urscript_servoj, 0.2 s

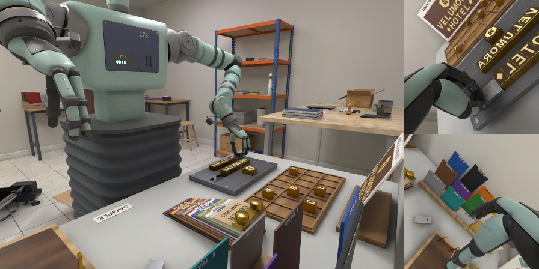R joints 22 94 -24 138 77 -74 84, 381 -313 250, 0 0 -100, 100 0 0, 81, tips 13 -10 103, 18 89 104, 3 90 105. L joints 20 84 -75 135 9 -64 117, 270 313 37, 0 0 -100, -100 -2 0, 16, tips 13 -25 104, 20 -53 105, 5 -53 104. Torso joints 321. Base. Camera 713 -421 303, -64 74 -22, 76 65 0
servoj([0.3862, 1.6364, -0.4108, 2.4105, 1.3387, -1.2907, 1.4619]) # right
rq_move(0) # right
set_thumb([0.013, -0.010, 0.103]) # right
set_index([0.018, 0.089, 0.104]) # right
set_middle([0.003, 0.090, 0.105]) # right
servoj([0.3442, 1.4665, -1.3169, 2.3554, 0.1587, -1.1216, 2.0438]) # left
rq_move(204) # left
set_thumb([0.013, -0.025, 0.104]) # left
set_index([0.020, -0.053, 0.105]) # left
set_middle([0.005, -0.053, 0.104]) # left
set_torso([0.321])
set_base([0.000, 0.000, 0.0000])

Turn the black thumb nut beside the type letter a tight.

servoj([0.3867, 1.6355, -0.4112, 2.4096, 1.3390, -1.2912, 1.4614]) # right
servoj([0.4338, 1.5698, -1.3997, 2.2728, -0.0403, -0.6057, 1.6567]) # left
rq_move(252) # left
set_thumb([0.015, -0.047, 0.096]) # left
set_index([0.018, -0.041, 0.101]) # left
set_middle([0.005, -0.045, 0.101]) # left
set_base([0.000, 0.000, 0.0001])
